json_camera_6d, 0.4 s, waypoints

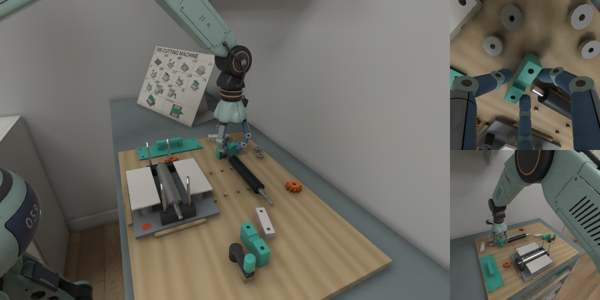R 13 -11 724, -3 87 49, 51 43 -74, 41, tips 0 -29 147, 25 14 146, -25 14 146. Base. Camera 1237, 3 -87 -49
{"arm": {"position": [0.013, -0.011, 0.724], "rotation": [0.858, -0.226, 0.461, 0.513, 0.430, -0.743], "gripper": 0.041, "thumb": [0.000, -0.029, 0.147], "index": [0.025, 0.014, 0.146], "middle": [-0.025, 0.014, 0.146]}, "base": [0.000, 0.000, 0.000]}

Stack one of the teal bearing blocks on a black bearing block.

{"arm": {"position": [0.013, -0.009, 0.725], "rotation": [0.858, -0.230, 0.459, 0.512, 0.437, -0.739], "gripper": 0.042, "thumb": [0.000, -0.029, 0.147], "index": [0.025, 0.015, 0.146], "middle": [-0.025, 0.014, 0.147]}, "base": [0.000, 0.000, 0.000]}
